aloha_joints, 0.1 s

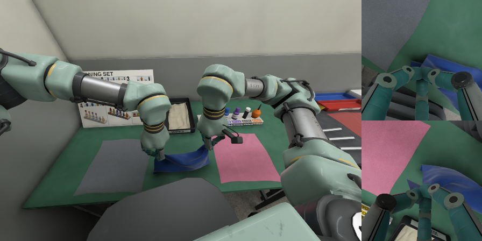R joints 90 45 -70 137 -128 140 144, 328 -210 135, -3 -10 -99, 23 97 -10, 0, tips 0 -5 146, 8 -1 147, -2 7 145. L joints 113 7 -106 114 -100 90 33, 369 -9 100, 2 10 -99, 74 -67 -5, 0, tips 0 7 144, 5 -2 145, -10 -5 144. Torso joints 267. Base. Head -17 43. Camera 105 -26 507, 70 -22 -68, -30 -96 0
[1.972, 0.122, -1.854, 1.994, -1.752, 1.563, 0.568, 0.00, 0.000, 0.007, 0.144, 0.005, -0.002, 0.145, -0.010, -0.005, 0.144, 1.567, 0.787, -1.226, 2.391, -2.226, 2.442, 2.510, 0.00, 0.000, -0.005, 0.146, 0.008, -0.001, 0.147, -0.002, 0.007, 0.145, 0.267, 0.000, 0.000, 0.000, -0.300, 0.750]

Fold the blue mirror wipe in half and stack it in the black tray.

[1.953, 0.113, -1.875, 1.958, -1.767, 1.553, 0.557, 0.00, 0.000, 0.000, 0.141, -0.008, 0.005, 0.137, 0.002, 0.001, 0.137, 1.546, 0.803, -1.268, 2.357, -2.271, 2.407, 2.472, 0.26, 0.000, 0.020, 0.129, -0.027, -0.015, 0.117, 0.025, -0.014, 0.119, 0.267, 0.000, 0.000, 0.000, -0.302, 0.750]
